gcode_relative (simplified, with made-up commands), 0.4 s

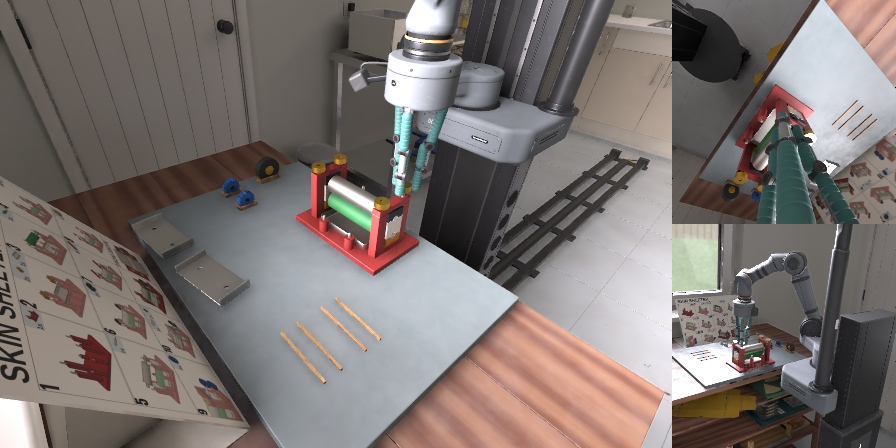R 468 148 157, 0 0 -100, 17 98 0, 24. Base. Camera 914 474 467, -54 -60 -60, -76 65 3

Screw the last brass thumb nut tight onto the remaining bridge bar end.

G91 G1 X-0.3 Y0.2 Z-7.0 A0.0 B0.0 C0.0 S13.1
